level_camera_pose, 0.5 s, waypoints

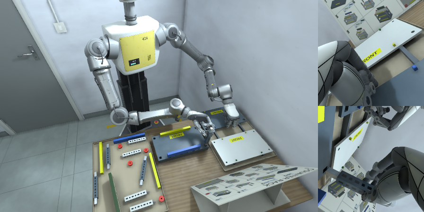R 243 739 521, 29 20 -93, 95 0 30, 14, tips 16 38 136, 28 69 138, 7 69 139, -11 44 71. L 418 839 644, 5 98 -20, -27 21 94, 0, tips 22 -47 87, 19 -50 134, 7 -47 80, -11 -44 71. Base. Camera 871, -2 71 71, 100 2 0
R561685380529520407595500530014t500500500i500500500m500500500r500500500 L605710411505598480473521594000t500500500i500500500m500500500r500500500 B500500500

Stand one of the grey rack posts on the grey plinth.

R561687380530518406595498530001t505526491i498488497m499488495 L604710411506598480473521594000i499499501m500501501
